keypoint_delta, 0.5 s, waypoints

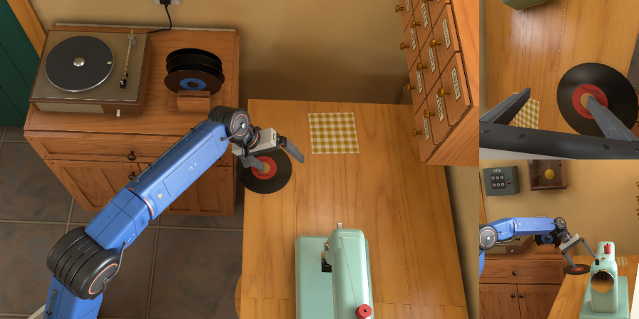R 133 1320 632, 56 83 -2, -83 56 5, 126. Camera 2131, 1 90 44, 100 -1 0

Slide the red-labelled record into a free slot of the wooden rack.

R442491492518456496539497492
